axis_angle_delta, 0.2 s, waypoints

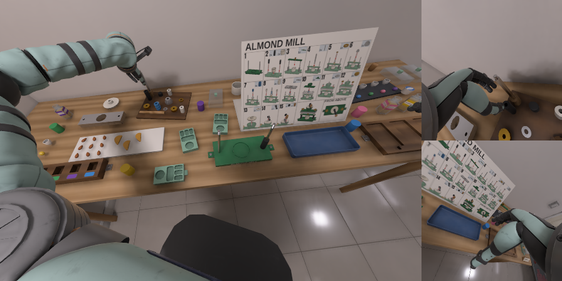R 443 -302 240, 0 0 -100, 100 0 0, 81, tips 13 -10 103, 18 89 104, 3 90 105. L 608 505 110, 20 -4 -98, -34 -94 -3, 34, tips 12 -16 104, 20 -63 106, 5 -62 105. Base. Head 17 46. Camera 173 24 467, 51 21 -84, 29 -96 -6

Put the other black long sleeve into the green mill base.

right position: -0.1 0.0 0.0; thumb: 0.0 0.0 0.0
left position: -0.1 0.0 -0.4; rotation: 0.25 -0.63 -0.74 0.1; gripper: 3.4; thumb: 0.0 0.0 0.0; middle: 0.0 -0.1 0.0
base: 0.0 0.0 0.0
